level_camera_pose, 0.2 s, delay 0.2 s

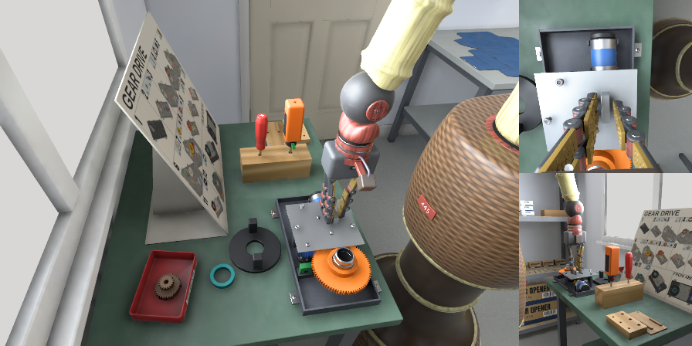R 174 528 443, 0 100 0, 99 0 15, 21. Base. Camera 617, 1 69 73, 100 -2 0
R543632361500600500599500515021 B500500500

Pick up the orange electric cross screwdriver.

R543628361500600500599500516061
